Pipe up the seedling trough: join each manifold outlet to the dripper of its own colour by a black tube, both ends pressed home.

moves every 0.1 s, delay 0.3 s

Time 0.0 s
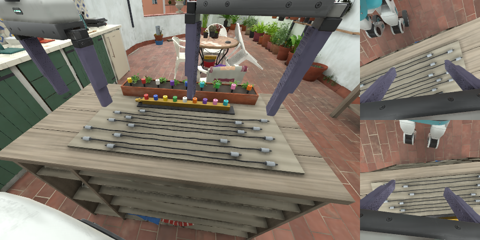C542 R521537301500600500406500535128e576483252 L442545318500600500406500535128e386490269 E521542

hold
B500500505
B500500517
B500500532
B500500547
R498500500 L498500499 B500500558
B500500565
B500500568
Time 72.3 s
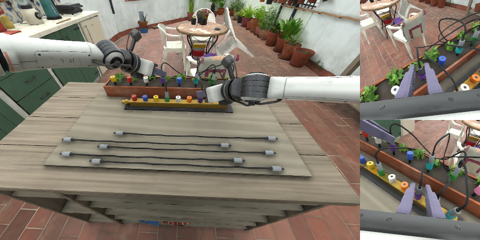C546 R521586372465557574591500542025e607529285 L478576397543556571585500448024e406518291 E500546

R502497494 L497497494
R505492489 L493492489
R508486483e512489488 L488486480500500501500
R510483478499499498500 L484480473499501502500
R512486477496497494500 L481477468496504506500
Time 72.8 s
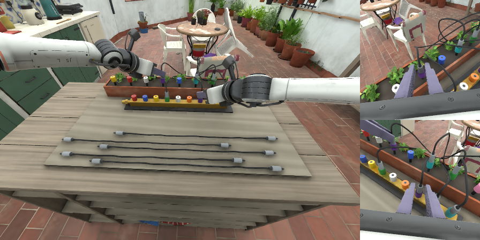C546 R522586370465557574591500542026e608529284 L476575396543556571585500448026e405517290 E500546

R512490480494494491500 L481479467494506510500
R513495482492492488500 L482483467493507513500
R515499481491492487500 L484488467492508514500
R519500479490492486500 L486493468491509514500
R522500477490492486500 L487497470491509515500
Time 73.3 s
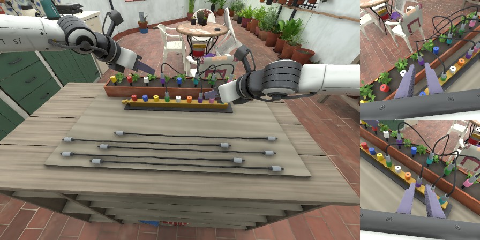C546 R528579360467563570588495547026e614521277 L468565382541563566583505444026e394510280 E500546

R523500475490491487500e504487488 L488499472491509515500
R523501474490491487500 L490500473492509515500
R524501474491492486500 L489501474492508515500
R524501474491492486500 L488501475492508515500
R524501474490492486500 L489502475492508515500
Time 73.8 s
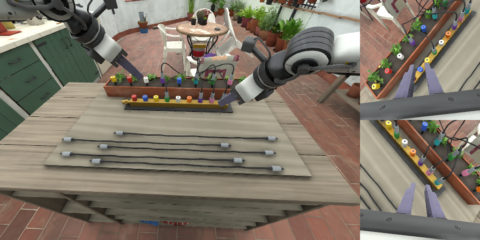C546 R540578347476583551575483564026e616512271 L459561364529583548568517429026e391504274 E500546

R524502475490491486500 L489504474491508515500e510487499
R524504478491491486500 L488508474491508514500
R524506481491492486500 L489511474492508514500
R524508485490492486500 L489517474492508515500
R525510489490492486500 L488520475492508515500
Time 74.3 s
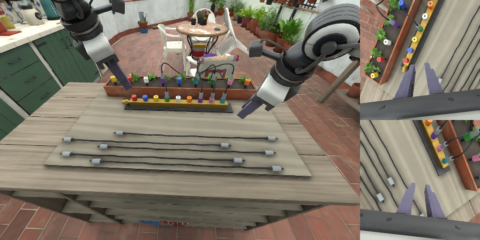C546 R553579333493594533558477578026e618509267 L453562349510594532550523417026e395498273 E500546

R526511494491492487500e491495508 L489523477492508515500
R525511497491492487500 L489524480492508514500
R525511499491492486500 L489524484492508514500
R525512499491492486500 L489525489492508514500
R524512499491492486500 L490525494492508515500
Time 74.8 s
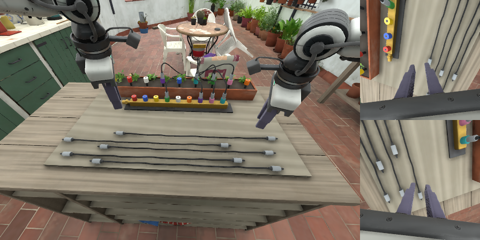C546 R567584327514598517539479590026e616507268 L447573336486598517530521407026e399496275 E500546

R523512499491491486500 L491523498492508515500
R519511499491491487500e490509515 L493523499492508514500
R516510499491492487500e488510517 L494521500493508514500e523517519
R510509500492492487500 L497518500493508513500e522518518
R505507500493493488500 L498514500494507512500
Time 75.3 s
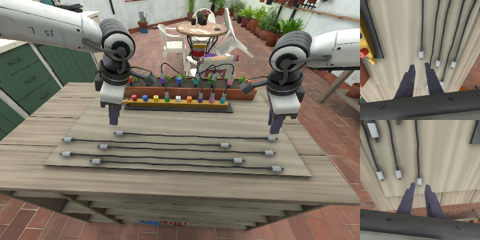C546 R580590326538592504519488598026e610507275 L442586331462592506511511401026e409498283 E500546

R503504500495495491500 L499509500496505509500
R501503500496497494500 L500505500498503505500
R500501500498498497500 L500502500499502502500
hold
hold
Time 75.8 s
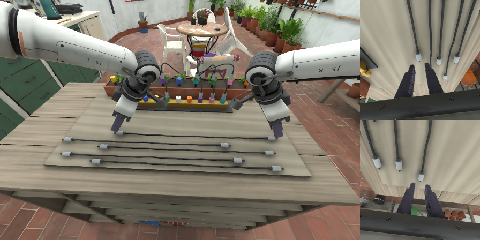C546 R584594326556583498505499600026e602510284 L440594331444583502497501400026e422505292 E500546

hold
R499504500 L500503500
R499508500 L500508501
R500514501500499500500 L501514501
R500517501 L502517501
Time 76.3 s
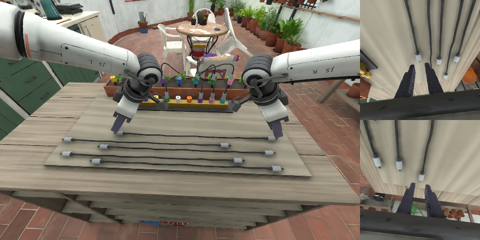C546 R584594326558582498504500600026e600510285 L440595331443582503496500400026e423506292 E500546

R500517500 L501516501
R499515500 L500514500499501500500
R499510501 L500510500
R500506500 L500505500500500500500e498507502
L500502500
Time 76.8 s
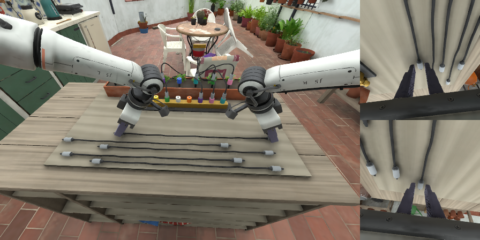C546 R584602326558582498503500600026e599513287 L441601332443582503496500400026e424510294 E500546

R500501500500500501500
L500501500
R500501500500500500475 L500501500500500500475
hold
hold
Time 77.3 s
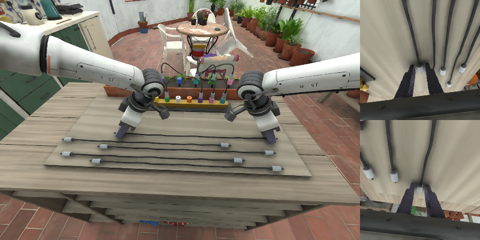C546 R584604326557582498503500600026e599515288 L441604332443582502495500400026e424513295 E500546

hold
hold
hold
R500497500 L500497499
R499490500 L501489500
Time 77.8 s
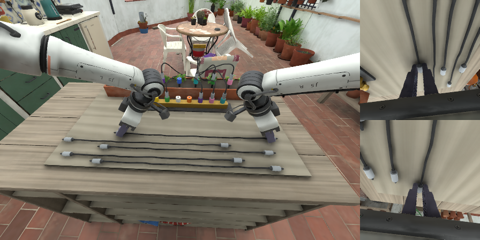C546 R584604326557582499503500600013e599515288 L441604332443582503495500400013e424513295 E500546

R497475500501500502500 L503475500501499499500
R496460500502502503500 L505461500502498497500
R495451500504504506500 L506451500503496494500
R494448500506506509500e515478477 L506447500505494490500
R494447502507508512500e516480475 L506447501507492487500
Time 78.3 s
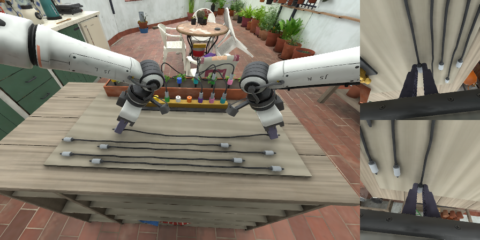C546 R583597326556583499503499600013e600512286 L442597331444583503496501400013e423510294 E500546

R495447504508508513500e516484475 L505447503508491486500
R496449510509509514500e512488479 L505449508507491486500
R496451517509509514500 L506452514507491486500
R496457525509509513500 L507457521508491486500
R495464532509508513500 L508465527508491486500
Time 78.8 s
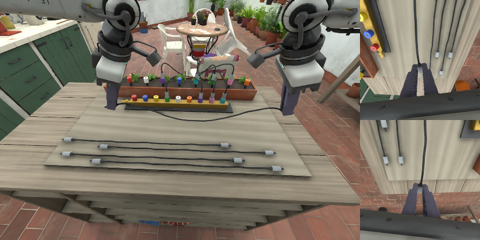C546 R580568328537593505517488598013e608502274 L445568333463592507511512401013e412497284 E500546

R493473537509508514500 L509474531509491486500
R493482539510509514500 L510483533509491485500
R492490540510509514500 L511490534509491485500e499503502
R488496541510508514500 L511495534509491485500
R480499541510508514500 L511499534509492486500
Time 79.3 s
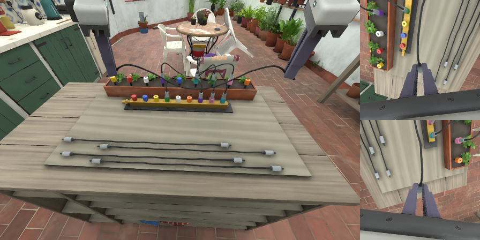C546 R577548344513598516538480590013e608499271 L449547346487598518532521408013e408493279 E500546

R471500541510509513500e488503513 L510501534508492486500
R462500539509509513500 L509500532508492486500
R455500536509508513500 L507500529508492486500
R450499531509507512500 L506500525508492487500
R448499526509507512500 L505500520508492487500
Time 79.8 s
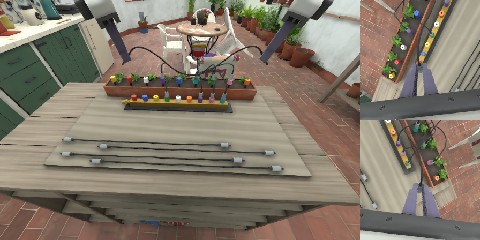C546 R566546366491594533558478578013e604501277 L455546365510594532553522418013e408497282 E500546

R445500521509507513500 L504500515507493487500
R444500516508507513500 L503500511507493487500
R443502511508507512500e487498506 L503502507508492487500
R443504507509508512500e488496504 L503507502508492487500
R445508508509508513500e486499506 L502513499507492487500
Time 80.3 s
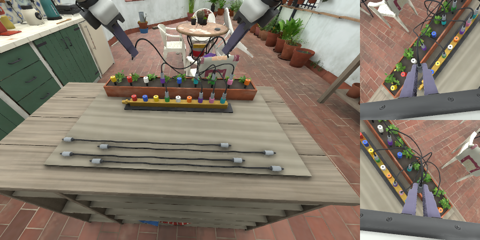C546 R541545380477585547572482567013e594504285 L457546376525585546568518429013e402503282 E500546

R448514512509508514500 L502521497507492487500
R455521518509508513500 L502529496508492486500
R463526522508507513500 L501536494507492487500e480514487
R473529522506505510500 L501540493505494489500e486514492
R484530518504503506500 L502541493503497493500
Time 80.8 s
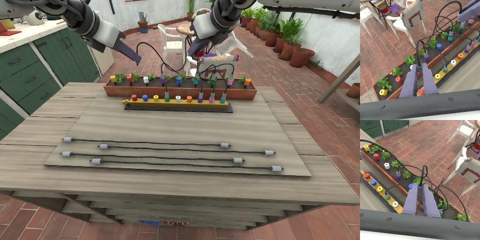C546 R508550387466567566586493551013e585503289 L459553377536568564583508445013e389509276 E500546

R492527513502502503500 L501538495
R498523507501501501500 L500531498
R500516502 L500522500
R501510500 L500514500
R501506500 L500507500
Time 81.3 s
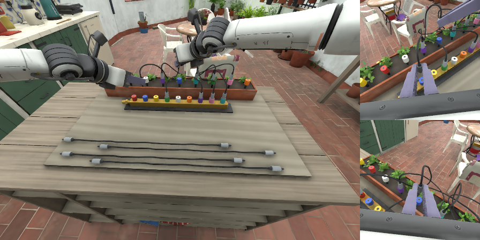C546 R496565396463557573589501545013e576512296 L459574374540558571587500451013e382518272 E500546

L500503500
hold
hold
R502505500 L498504502501500500500
R504510500 L497508503
R503511500 L498510502e500504501
